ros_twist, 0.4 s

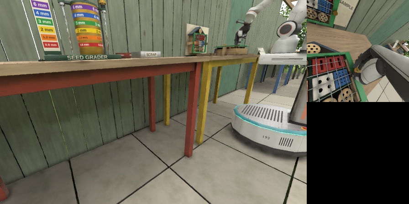R 448 -204 919, 3 -3 -100, 55 -83 4, 17, tips 21 47 176, 34 84 178, 9 87 178, -14 61 79, -31 60 73. Base. Camera 29 1580 807, 66 -67 -33, -71 -70 -2

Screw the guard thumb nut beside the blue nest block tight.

twist: {linear: {x: 0.005, y: -0.002, z: 0.000}, angular: {x: -0.01, y: -0.01, z: -1.53}}
gripper: {position: 0.002}
thumb: {thumb_x: 0.000, thumb_y: 0.000, thumb_z: 0.000}
index: {index_x: 0.000, index_y: 0.000, index_z: 0.000}
middle: {middle_x: 0.000, middle_y: 0.000, middle_z: 0.000}
ring: {ring_x: 0.000, ring_y: 0.000, ring_z: 0.000}
little: {little_x: 0.000, little_y: 0.000, little_z: 0.000}
cmd_vel: {linear: {x: 0.000, y: 0.000}, angular: {z: 0.000}}
